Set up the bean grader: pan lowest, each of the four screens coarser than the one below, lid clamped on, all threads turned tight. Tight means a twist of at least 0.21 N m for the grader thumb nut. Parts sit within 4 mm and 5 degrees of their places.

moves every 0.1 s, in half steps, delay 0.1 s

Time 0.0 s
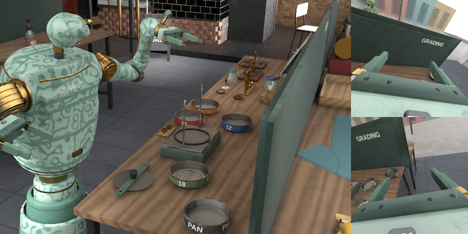C524 R411636501593531479479497402110e299652532 L516604688581516444444495418110e452659748

hold
R500498502
R504496504500498498500
R511490511501494494500
R518482518499490488500
R523474526500486484500
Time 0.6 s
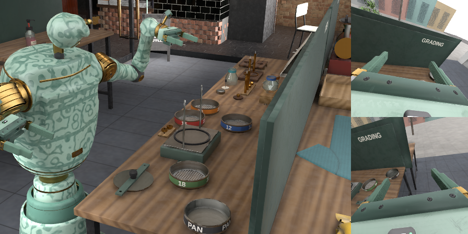C524 R412635502594529481480498402110e299652531 L516605688581516444444495418110e452659748

R529466533500482480500
R532456539500480476500
R534448544501480472500
R533440548503478466500e518500480
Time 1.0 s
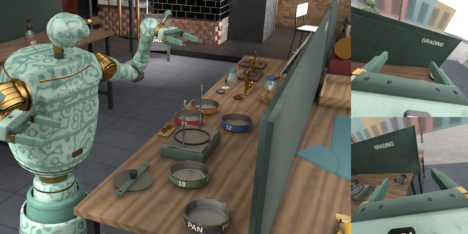C524 R418628509598516492492500400110e302653529 L516605688581516444444495418110e452659748

R531430549506478462500e524498476
R527424547508480461500e525498474
R522418544510482457500e531498473
R515414536513484455500e531496473
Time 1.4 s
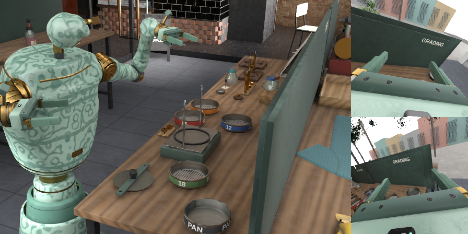C524 R425614519599490507507504400110e307653524 L516604688581516444444495418110e452659748

R510412523517490455500e531494473
R505416507522496458500
R503422492528500461500e533492473
R501434474534506465500e533494475
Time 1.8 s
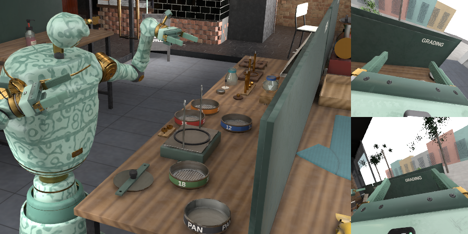C524 R428597523591459511517512402110e313651518 L516604688581516444444495418110e452659748

R501448454539512472500e530496479
R500462444544514478500e532500481
R500476442546510486500e530506485
R506490442547506493500e534512485
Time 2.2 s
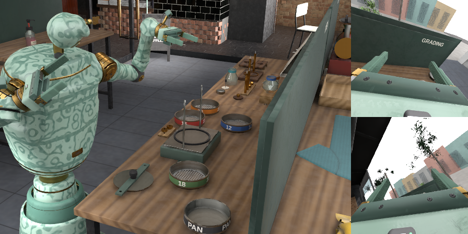C524 R428585515580441491515534407110e319650513 L516604688581516444444495418110e452659748

R513500449547502497500e538514486
R522510460546498503500e542512484
R533516473543494508500e544508482
R541522488541492514500e548502481
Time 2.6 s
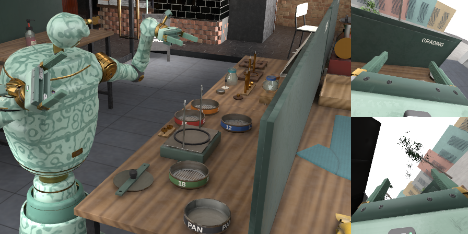C524 R431585504578446470514563423110e327652510 L516605688581516444444495418110e452659748

R550526503536488520500e550496481
R554530519532484523500e550490481
R555534536525482529500e548484483
R556536548521480534500e548476483
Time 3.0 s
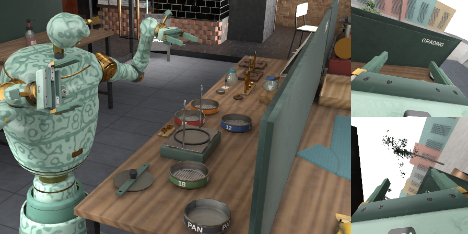C524 R441591504587465465510582444110e338652506 L516605688581516444444495418110e452659748

R552536559514478538500e544468482
R546542567510476541500e544466484
R535550570504478545500e539460488
R525556569499480550500e537454490
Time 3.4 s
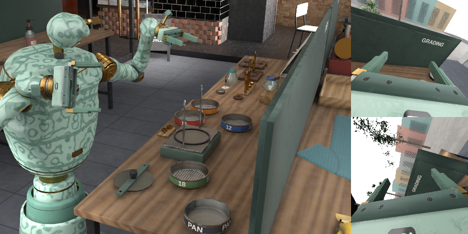C524 R452599516597493476495588454110e348647503 L516605688581516444444495418110e452659748

R514562562493482554500e535450493
R501570552486484557500e527452495
R488574541482486559500e522452496
R475570530478488560500e518448498
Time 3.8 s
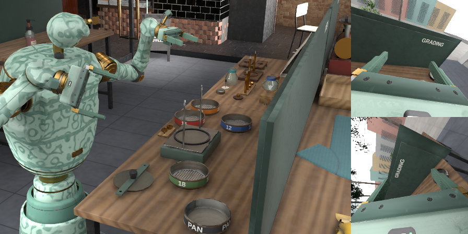C524 R456612529595529487469579447110e355637501 L516605688581516444444495418110e452659748

R466564521476488558500e516452500
R457556512475488554500e510454503
R453546505475488552500e510456503
R454536501475488548500e506458503 L498498500
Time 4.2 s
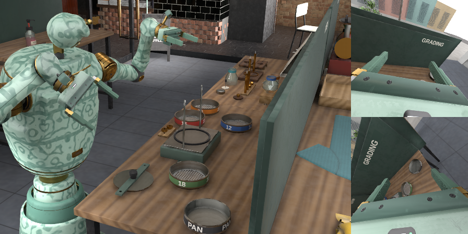C524 R449626533577562486447550432110e358627501 L516605688581516444444495418110e452659748

R456528498478488542500e504462504
R458520496478488536500
R462514494481490530500
R468510495485492527500
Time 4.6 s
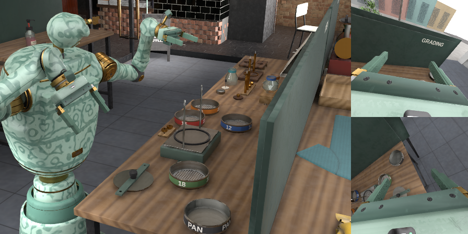C524 R440632533556580479443520421110e359619502 L516604688581516444444495418110e452659748

R474506495488494521500
R478502496490494517500
R484502496493496511500
R490500497497498506500
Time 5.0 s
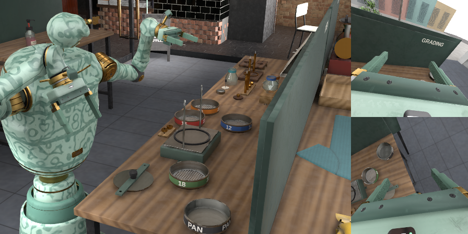C524 R434634531544586474445503416110e359615503 L516605688581516444444495418110e452659748

R496500500
hold
hold
B500502501
B499508503
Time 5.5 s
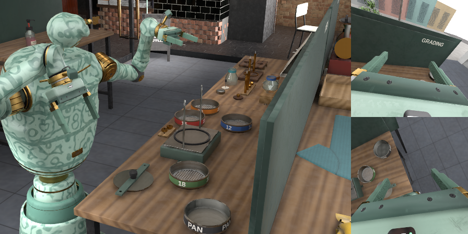C524 R433634531542587473446501416110e359615503 L516604688581516444444495418110e452659748

B498517507
B498526511
R501498506498500502500 B497535514
B496542516
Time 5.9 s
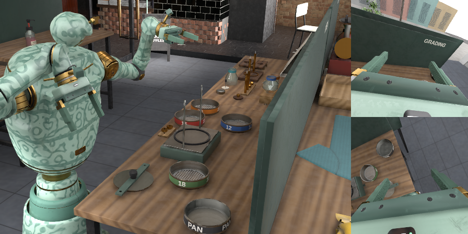C524 R438634538543587474448501415110e364615508 L518604696582516445445495416110e453659756

B495547518
B495550520
B495552521
B494552521
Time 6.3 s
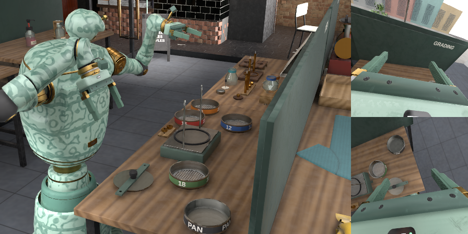C524 R452634559544587476452500412110e380615525 L523604721585516449450495414110e455659777

R500498500 B494551521
B495548520
B496544518
B497538515
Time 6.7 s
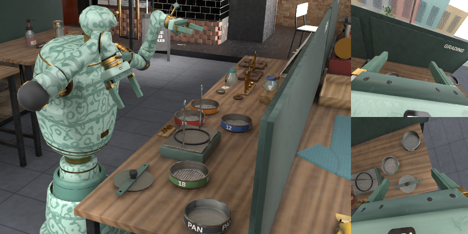C524 R466634583545587478457500410110e397615545 L528605750588516455455495411110e457659801

B497530512
B498521508
B499512505
hold
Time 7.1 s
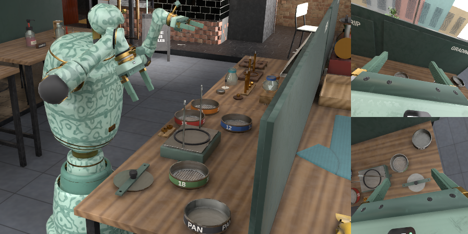C524 R474634599546587480461499408110e406615558 L530605767589516458458495409110e457659816

hold
hold
hold
hold
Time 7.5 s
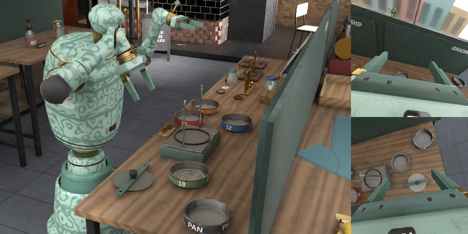C524 R475634599546587480461500408110e407615559 L530604768589516458458495409110e457659817

hold
hold
R513516489
R529536479
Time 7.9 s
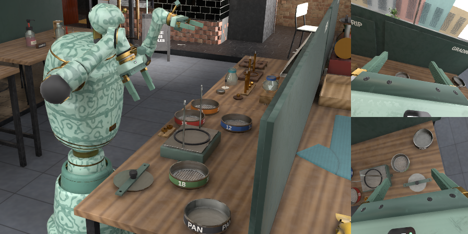C524 R475634599546587480461500408110e407615559 L530604768589516458458495409110e457659817

R545556467
R552568461500500500488
R558574456
R560574456499500498472
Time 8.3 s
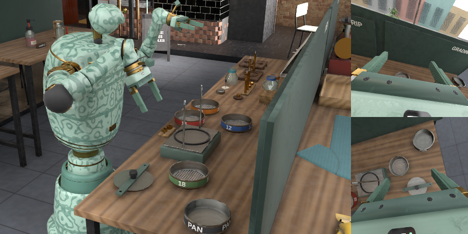C524 R483645593545587481461500408110e409623558 L530605768589516458458495409110e457659817

R562576457
R560576454501500498484
R560576454
R560576454499500498483
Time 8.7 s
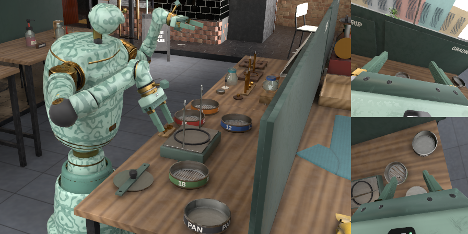C524 R496661584545587481461500408066e412635558 L530604768589516458458495409110e457659817

R562576455
R562576455499502498489
R560576454
R560574454
